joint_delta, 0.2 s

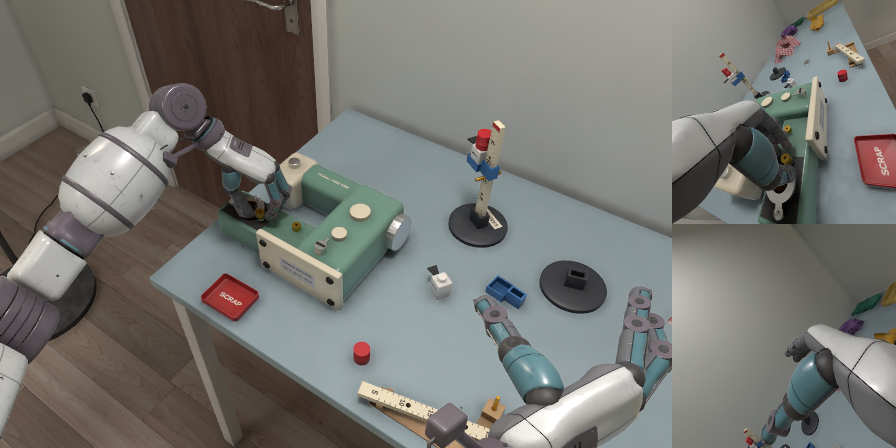R joints 100 37 -32 139 9 -103 126, 710 -155 450, 87 47 -15, 49 -86 13, 119, tips 21 -14 152, 30 130 154, 6 130 155. L joints 103 46 -37 62 89 -89 -52, 892 442 107, 0 -3 -100, -51 86 -3, 26, tips 22 -35 153, 34 -81 154, 9 -82 154. Torso joints 268. Base. Camera 314 -179 931, 55 41 -72, 58 -82 -2

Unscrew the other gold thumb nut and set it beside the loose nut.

L500500500500500500500493t500495500i500504500m500505500 B500500500
